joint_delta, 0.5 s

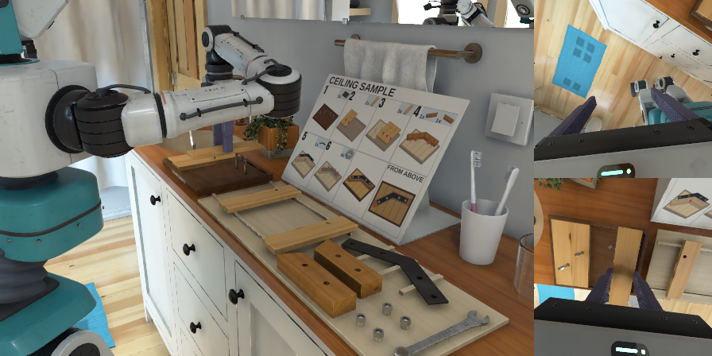R joints 96 44 -78 100 97 -105 92, 457 -211 104, -1 0 -100, -58 -82 1, 49. L joints 155 68 -115 121 -51 108 -125, 290 300 223, 0 0 -100, 0 -100 0, 128. Torso joints 346. Base. Camera -497 -796 439, 84 41 -36, 43 -90 -1

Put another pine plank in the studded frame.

R502372471374474531491490 L501499501498502501500500 T499 B500500500
